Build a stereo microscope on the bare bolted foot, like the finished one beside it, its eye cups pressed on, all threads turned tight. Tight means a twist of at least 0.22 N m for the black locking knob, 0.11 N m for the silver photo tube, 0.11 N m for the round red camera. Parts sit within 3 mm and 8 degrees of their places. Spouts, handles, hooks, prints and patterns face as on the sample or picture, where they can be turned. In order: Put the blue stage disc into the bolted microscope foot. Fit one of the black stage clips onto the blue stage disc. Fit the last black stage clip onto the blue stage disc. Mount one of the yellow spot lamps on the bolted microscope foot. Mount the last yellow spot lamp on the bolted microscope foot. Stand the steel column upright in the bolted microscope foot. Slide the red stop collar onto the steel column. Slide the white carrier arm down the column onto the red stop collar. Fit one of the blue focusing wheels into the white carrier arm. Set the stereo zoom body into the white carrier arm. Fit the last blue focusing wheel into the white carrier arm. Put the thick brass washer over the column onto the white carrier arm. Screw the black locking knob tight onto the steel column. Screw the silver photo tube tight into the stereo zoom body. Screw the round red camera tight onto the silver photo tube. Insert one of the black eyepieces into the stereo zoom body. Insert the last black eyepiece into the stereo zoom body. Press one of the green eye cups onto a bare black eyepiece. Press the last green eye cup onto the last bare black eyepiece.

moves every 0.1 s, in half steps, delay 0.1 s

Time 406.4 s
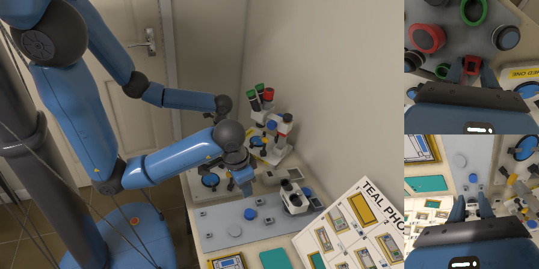C541 R527659372524597509464500593032e439633362 L515700454500600500585500552032e437623460

hold
hold
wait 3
L500480500
L500458500
L500446500
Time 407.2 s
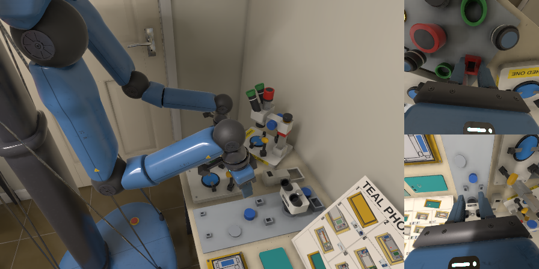C541 R527659372524597509464500593032e439633362 L515697454500600500585500552031e436624460

L500440497499500499500
L506430489500504494500
L511420477499506490500
L517416463499510490500
L519418453500514492500
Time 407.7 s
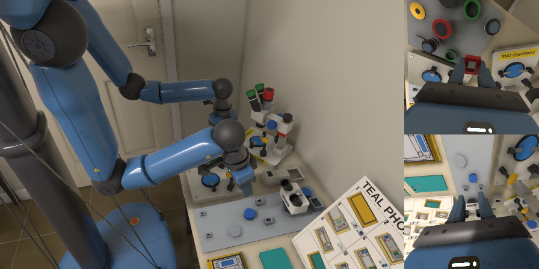C541 R527659372524597509464500593032e439633362 L516680452505600499587496550031e434625459

L521420445500516494500
L523424441499518496500
L523426438500518500500
L523428438501518504500
L523434435503516506500
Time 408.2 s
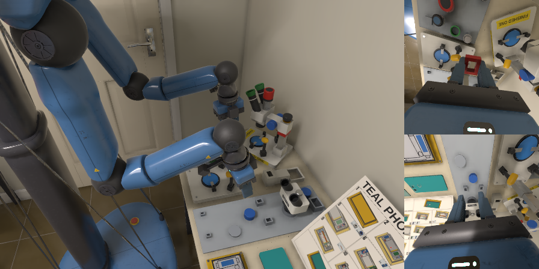C541 R527659372524597509464500593032e439633362 L523656435509600498594492534031e444619451

L523440435501514507500
L519458442500510508500
L514480452501506507500
L510510468501504507500
L506534483501502504500
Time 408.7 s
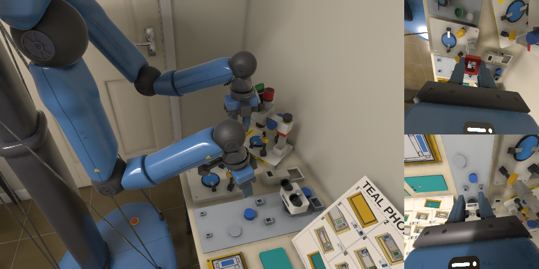C541 R527659371524597509464500593032e439633362 L528645419502600500597498525031e454609443

L500538494500502503500
L500532500
L501518501
hold
hold
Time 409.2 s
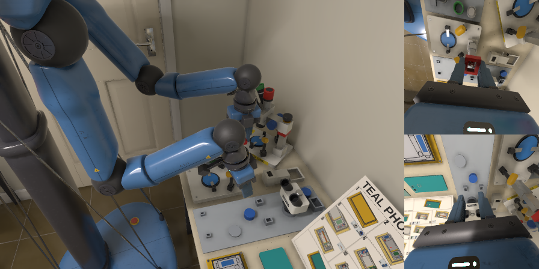C541 R527659372524597509464500593032e439633362 L529653418500600500597500523031e454609443

hold
hold
L500504500501498499500
L500510500
L500512500
L500512500
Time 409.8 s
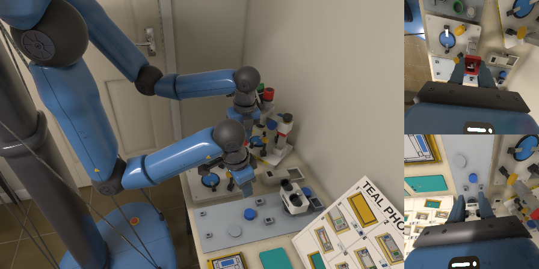C541 R527659372524597509464500593032e439633362 L529655418500600500597500524031e454610443

L500510500
L500510500
hold
hold
hold
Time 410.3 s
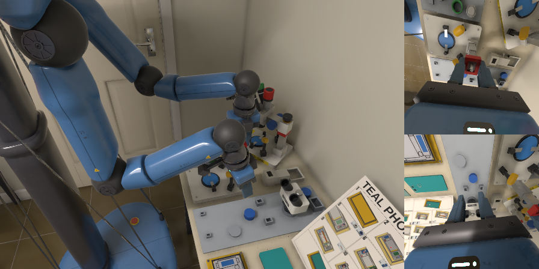C541 R527659372524597509464500593032e439633362 L529657418500600500597500524031e453610443

L500520500
L500542500
L500550500
L500546500
L499536501
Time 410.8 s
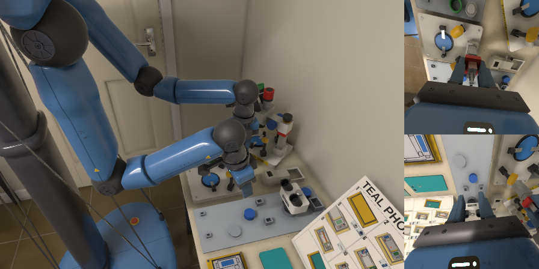C541 R527659372524597509464500593032e439633362 L529667418500600500597500524031e453611443

L499524501
L500512500
hold
hold
R501500499
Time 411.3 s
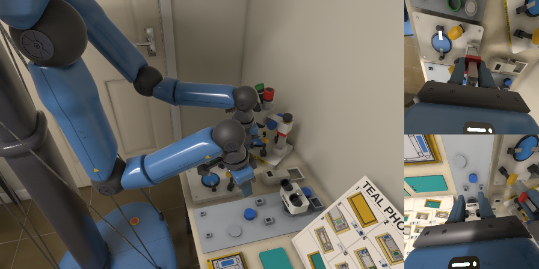C541 R527659372525596509464500593032e439632362 L529670418500600500597500524031e453611443

L500504500500500500510
L500504500500500500509
hold
hold
L500500500
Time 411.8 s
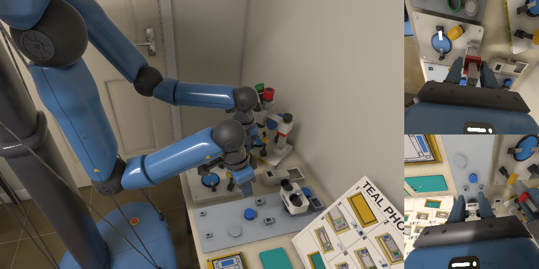C541 R527659371524597509464500593032e439633362 L529670418500600500597500524040e453611443

hold
hold
hold
hold
hold
L500478500
